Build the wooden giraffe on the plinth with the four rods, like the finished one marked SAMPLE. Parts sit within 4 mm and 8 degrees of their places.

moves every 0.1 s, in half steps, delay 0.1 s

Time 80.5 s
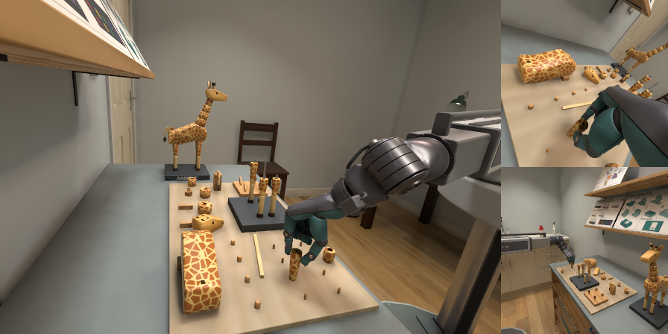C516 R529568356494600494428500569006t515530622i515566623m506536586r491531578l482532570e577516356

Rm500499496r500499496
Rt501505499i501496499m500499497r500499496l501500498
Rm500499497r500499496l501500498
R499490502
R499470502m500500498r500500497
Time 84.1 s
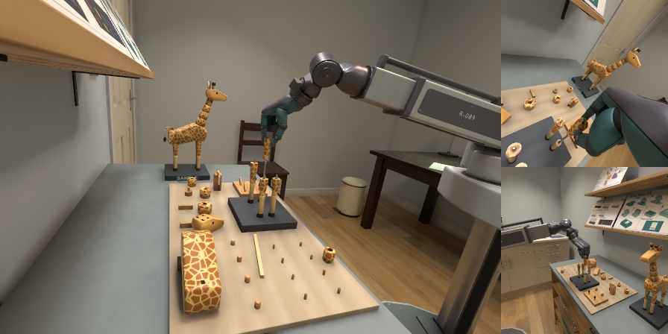C516 R517529431492599494428498569002t515532622i515565622m507533576r492530569l483531562e568485419

R499502502
hold
hold
R500522502
R500546500
R498562500
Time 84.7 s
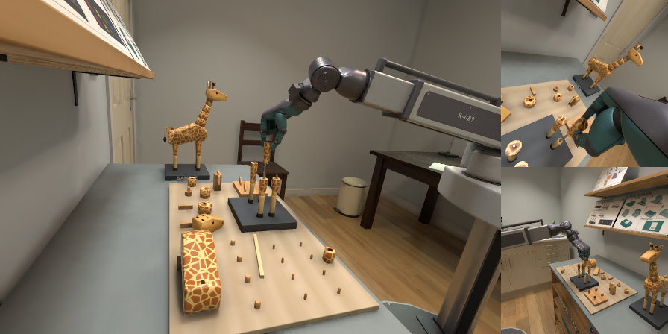C516 R517533432492600494428498569002t515532622i515565622m507533576r492530569l483531562e568487419

R499566502
R499554502
R499538502t500505499i501496500l501500500
R500520500t500502500i500499500r500500499l501500500
Rt500499500i500500499r500500501l500500501
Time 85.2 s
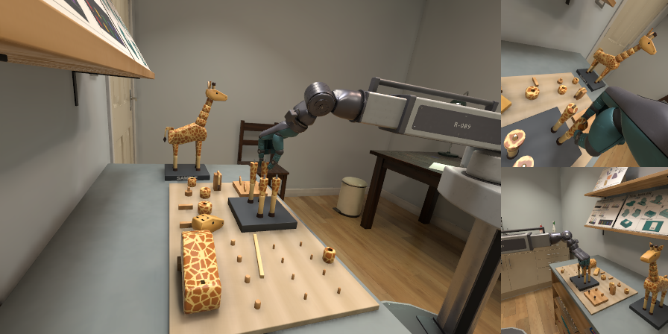C516 R517547432492600494428498569002t515532622i515565623m507533576r492530569l483531561e569499419

R499500502i500500499r500500501l500500501
Rt500499500i500501500r499500500
Rt500499500r500500499
Rt500497500i500503500
hold
Rt500496500i500503500m500501503r500500502l500500502
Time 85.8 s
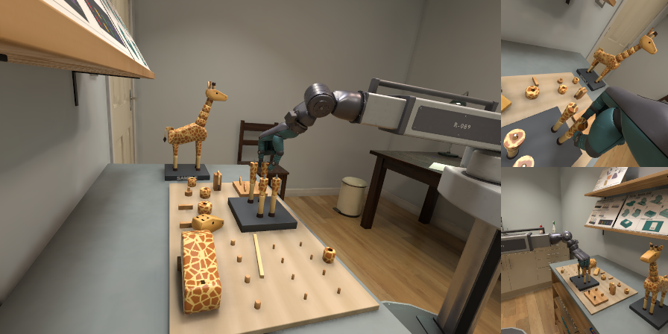C516 R517547432492600494428498569006t515529622i515568623m507533576r492530570l483531562e569500419

Rt500496500r499501503l500501506
Rm500501503r499500505
Rm500501503r499501503l500501506
Rm500501503r500501503
Rm500501503r500501502
Rm500501503l500501502
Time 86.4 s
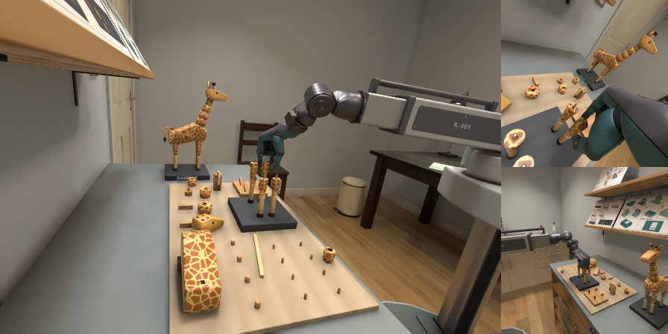C516 R517547432492600494428498569012t515525622i515570623m507535581r492531577l482532569e569500419

Rm500501503r500500501
Rm499501503
Rm499501503l500500501
R500486500
R498472500m500500502
R493466498500498500500
R488470493500496500500
